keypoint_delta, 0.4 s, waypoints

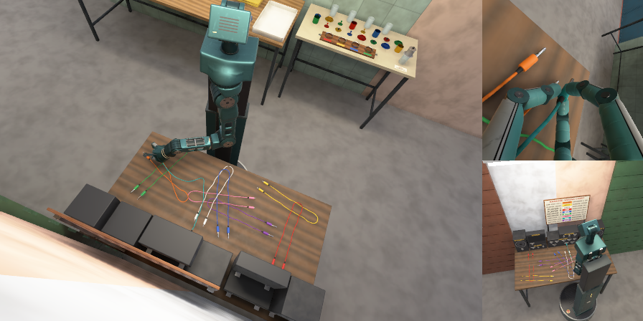R -362 1317 748, -52 63 58, 43 -39 81, 10, tips 0 -12 151, 12 7 152, -13 7 152. Base. Camera 1374, 10 88 47, 99 -11 0

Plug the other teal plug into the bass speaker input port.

R501481498503496508494504491t500509495i484491490m515491491 B500500500
